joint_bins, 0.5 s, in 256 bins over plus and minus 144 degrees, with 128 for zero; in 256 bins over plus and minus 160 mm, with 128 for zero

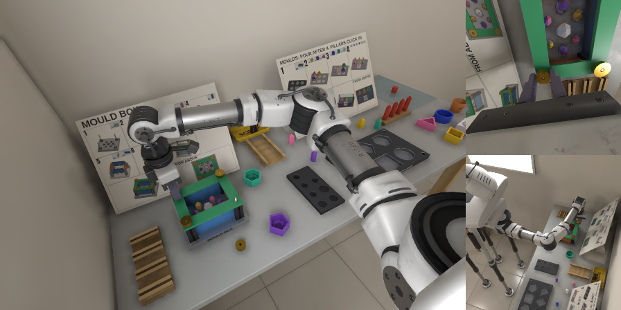R joints 17 99 -85 93 -81 95 -17, 702 274 103, 0 0 -100, -100 -7 0, 27. Torso joints 556. Base. Camera 237 259 597, 70 -25 -67, -43 -90 -11

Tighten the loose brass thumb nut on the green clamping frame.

128 131 125 128 131 125 182 0 128 128 128 128
